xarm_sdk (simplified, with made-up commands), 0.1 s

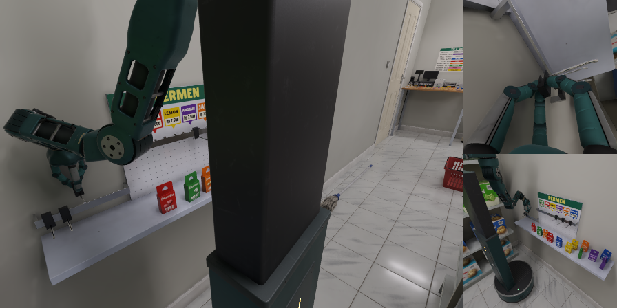R 526 136 161, 21 -2 -98, -40 91 -10, 7, tips 0 -5 153, 19 11 152, -7 4 152. Base. Camera -264 277 508, 61 -70 -38, -76 -65 -3
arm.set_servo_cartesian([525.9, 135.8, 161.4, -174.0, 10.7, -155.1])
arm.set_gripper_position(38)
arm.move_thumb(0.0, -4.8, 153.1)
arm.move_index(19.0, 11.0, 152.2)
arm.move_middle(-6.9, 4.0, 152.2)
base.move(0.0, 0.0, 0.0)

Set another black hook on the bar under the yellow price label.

arm.set_servo_cartesian([502.3, 102.6, 201.4, -173.7, 11.1, -155.1])
arm.set_gripper_position(0)
arm.move_thumb(0.0, 8.7, 145.4)
arm.move_index(4.0, 2.5, 144.6)
arm.move_middle(7.5, -4.7, 142.4)
